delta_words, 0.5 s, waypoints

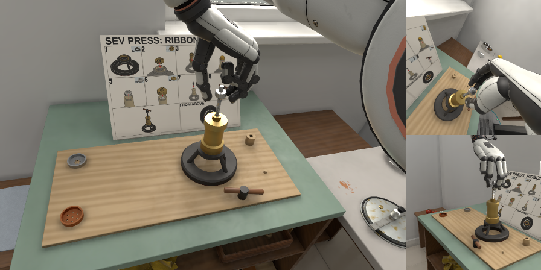R 70 309 506, 1 100 -1, 97 0 25, 36, tips 21 38 176, 34 96 178, 9 95 178, -14 58 87, -31 56 79. Camera 559, 7 65 75, 99 -10 0

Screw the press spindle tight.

R right 2 up 2 away 2 ccw 32 close 1t500500500i500500500r500500505l500500505
